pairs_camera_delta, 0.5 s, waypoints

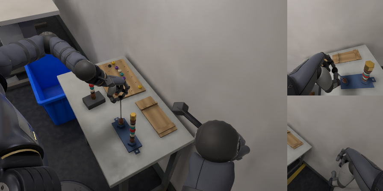R 184 155 565, -6 67 74, 78 -43 45, 21, tips 16 22 106, 17 73 107, 6 44 74, -10 40 66, -22 39 59. L -96 16 910, 13 78 61, -66 53 -54, 8, tips 17 -30 106, 18 -63 108, 7 -45 65, -10 -42 57, -22 -42 52. Base. Camera 895, 6 -67 -74

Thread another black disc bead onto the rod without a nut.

R: grip=-1 thumb thumb_x=+0 thumb_y=+1 thumb_z=+0 index index_x=+1 index_y=+0 index_z=+0 middle middle_x=+0 middle_y=+0 middle_z=-1 ring ring_x=+0 ring_y=+0 ring_z=-1 little little_x=+1 little_y=-1 little_z=+0 | L: position x=-4 y=+48 z=+53 grip=-4 thumb thumb_x=+1 thumb_y=-1 thumb_z=-1 index index_x=+1 index_y=+4 index_z=-2 middle middle_x=+0 middle_y=+0 middle_z=+0 ring ring_x=+0 ring_y=+0 ring_z=+0 little little_x=+1 little_y=+0 little_z=+0
